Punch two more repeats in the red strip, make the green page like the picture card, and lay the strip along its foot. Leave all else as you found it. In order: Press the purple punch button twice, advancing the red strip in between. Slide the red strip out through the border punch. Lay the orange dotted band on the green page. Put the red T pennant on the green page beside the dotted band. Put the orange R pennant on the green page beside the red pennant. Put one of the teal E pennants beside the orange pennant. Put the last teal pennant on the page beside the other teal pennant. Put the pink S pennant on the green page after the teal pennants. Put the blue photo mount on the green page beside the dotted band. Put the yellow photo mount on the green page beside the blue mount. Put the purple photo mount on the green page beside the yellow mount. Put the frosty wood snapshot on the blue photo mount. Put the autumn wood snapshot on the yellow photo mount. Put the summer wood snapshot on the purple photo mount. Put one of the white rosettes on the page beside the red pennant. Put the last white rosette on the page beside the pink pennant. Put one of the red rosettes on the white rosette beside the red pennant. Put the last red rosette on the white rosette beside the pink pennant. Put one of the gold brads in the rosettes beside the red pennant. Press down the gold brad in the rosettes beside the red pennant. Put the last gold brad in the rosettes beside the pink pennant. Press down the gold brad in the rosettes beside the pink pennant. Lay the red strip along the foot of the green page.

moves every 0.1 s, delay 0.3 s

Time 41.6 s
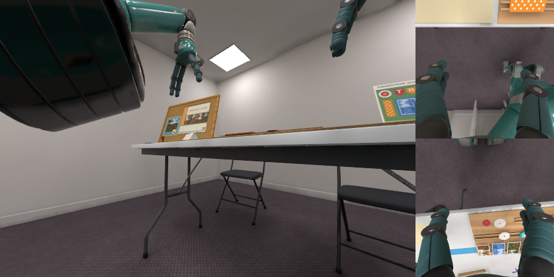C495 R565457288501600501433500574126t500425646i512574647m488574647e606430233 L481445363499600500567500426127t500575645i512426647m488426647e430424322 E548495

hold
E491504
E469515
E437529
E403545
E376557
E360565
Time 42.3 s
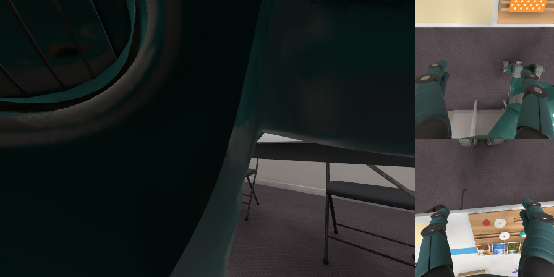C497 R560457292500600501428500569126t500425646i512574647m488574647e605429240 L471444361499600500572500431127t500575645i512426647m488426647e424423317 E544497

E357566
E368561
E391551
E424535
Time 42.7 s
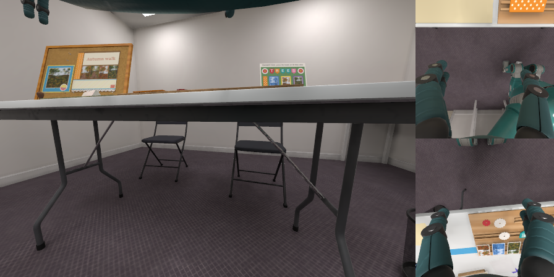C511 R520451312500600501403500523126t500425646i512574647m488574647e585423290 L408439327499600500597500476127t500575645i512426647m488426647e389417265 E514511

hold
hold
hold
hold
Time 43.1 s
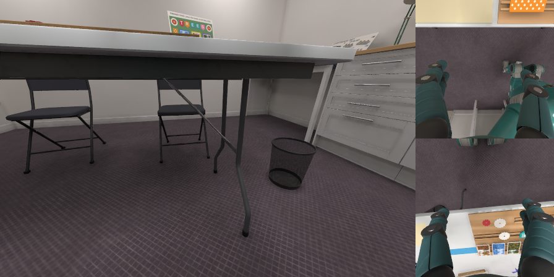C523 R480446312499600501402500478126t500425646i512574647m488574647e548418321 L373434277500600499598500522127t500575645i512426647m488426647e383412213 E488523

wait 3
R500499500 L500499500
R500495499e497501502 L500495499e502494498
R500490499e495500503 L500490499e502488497
R500486499e495495501 L501486499e500484497
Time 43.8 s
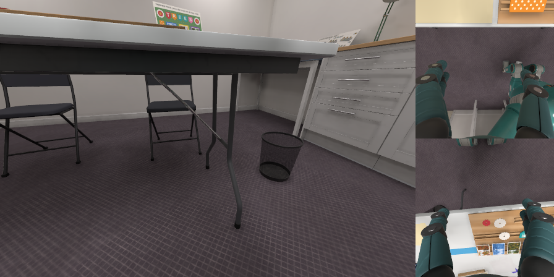C524 R477445311499600501403500475126t500425646i512574647m488574647e545418322 L371433272500600499597500525127t500575645i512426647m488426647e384412208 E486524

R501482499501500500500e497489499 L501482499e498482498
R500478499e498483496 L500478499501500500500e498479498
R500474499e499478494 L500474499e499477499
R500473500e499476493 L500473500e500476501
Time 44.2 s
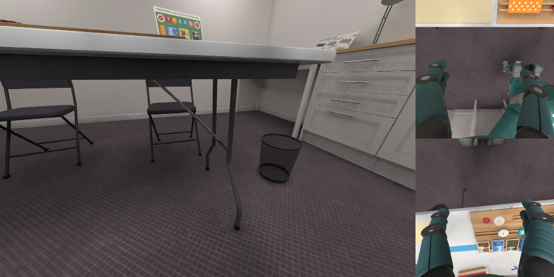C524 R477445311499600501403500475126t500425646i512574647m488574647e543422323 L371433272500600499597501525127t500575645i512426647m488426647e384412208 E486524

R500476500e501477494 L500476500e500477501
R500479500e501479495 L500479500e499479499
R500480500e501480495 L500480500e499479499
R500479500e501479495 L500479500e500478499
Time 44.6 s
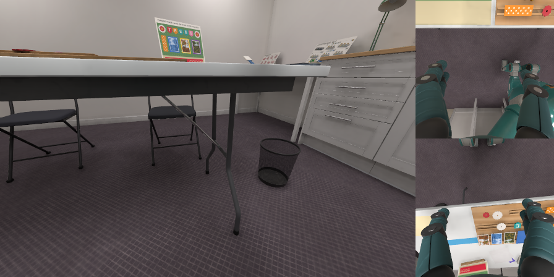C524 R477444311499600502403500475126t500425646i512574647m488574647e542423322 L371432272500600500597500525127t500575645i512426647m488426647e384412208 E486524

R500479500e501479495 L500479500e501478500
R500480501e501480495 L500480501e501479500
R500481501e501480496 L499481501e501479499
R500481500e501480496 L500480500e501479499
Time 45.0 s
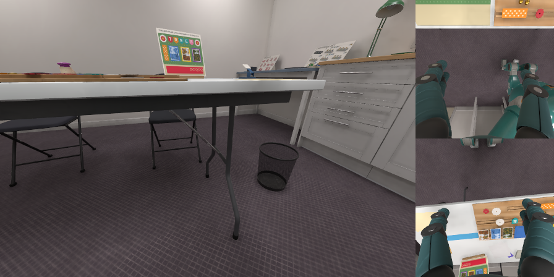C524 R477444311499600502403500475126t500425646i512574647m488574647e542424320 L371432272500600500597500525127t500575645i512426647m488426647e384412208 E486524

R499479500e501479495 L500478500e502478500
R500479500e501479496 L500479500e502479500
R500480501e501480496 L500480500e502479500
R500481501e501480496 L500481500e501480500
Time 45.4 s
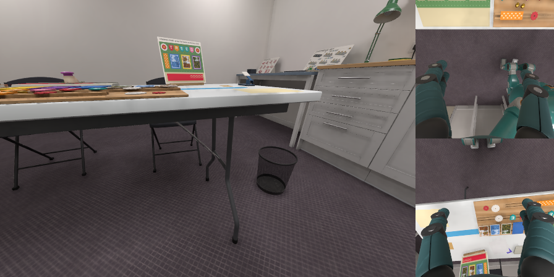C524 R477444311499600502403500475126t500425646i512574647m488574647e543424318 L371432272500600500597500525127t500575645i512426647m488426647e385412208 E486524

R500480500e501480496 L500480501e502479500
R500480500e501480496 L499480501e502479500
R500479500e500479496 L500479500e502479500
R500479500e500479496 L500479500e502479500
